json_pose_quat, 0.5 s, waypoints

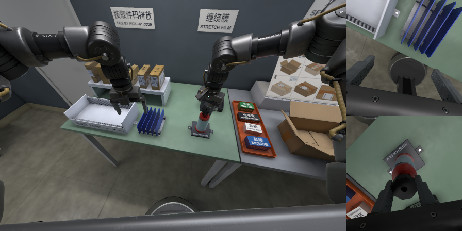R 540 -193 171, 0 0 -100, 63 78 -1, 40. L 513 168 212, 0 0 -100, 0 -100 0, 110. Base. Camera 129 -4 597, 67 -3 -74, -5 -100 0
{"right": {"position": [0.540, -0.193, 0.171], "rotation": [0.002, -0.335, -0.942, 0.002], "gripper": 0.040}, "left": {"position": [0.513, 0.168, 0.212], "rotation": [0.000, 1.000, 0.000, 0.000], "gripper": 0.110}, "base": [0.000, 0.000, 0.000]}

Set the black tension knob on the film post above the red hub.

{"right": {"position": [0.540, -0.193, 0.161], "rotation": [-0.002, -0.341, -0.940, 0.000], "gripper": 0.030}, "left": {"position": [0.512, 0.168, 0.213], "rotation": [0.000, 1.000, 0.000, 0.001]}}
